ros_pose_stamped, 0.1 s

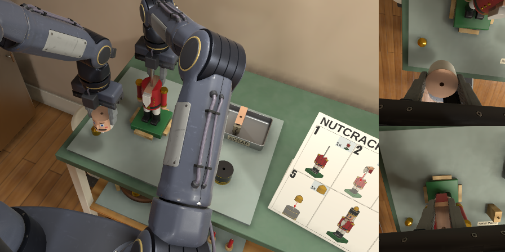R 596 -33 169, 0 0 -100, -14 -99 0, 22. L 427 66 169, 0 0 -100, -14 -99 0, 51. Base. Camera -113 -226 898, 61 7 -79, 21 -97 8
right_pose: {position: {x: 0.5962, y: -0.0328, z: 0.1686}, orientation: {x: -0.998, y: 0.070, z: 0.001, w: 0.001}}
right_gripper: {position: 0.0221}
left_pose: {position: {x: 0.4266, y: 0.0655, z: 0.1688}, orientation: {x: -0.998, y: 0.069, z: 0.000, w: 0.000}}
left_gripper: {position: 0.0509}
base: {forward: 0.0000, left: 0.0000, turn_left: 0.000}

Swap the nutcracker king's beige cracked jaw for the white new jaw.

right_pose: {position: {x: 0.5959, y: -0.0335, z: 0.1682}, orientation: {x: -0.998, y: 0.070, z: 0.001, w: 0.001}}
right_gripper: {position: 0.0401}
left_pose: {position: {x: 0.4266, y: 0.0656, z: 0.1690}, orientation: {x: -0.998, y: 0.069, z: 0.000, w: 0.000}}
left_gripper: {position: 0.0414}
base: {forward: 0.0000, left: 0.0001, turn_left: 0.000}
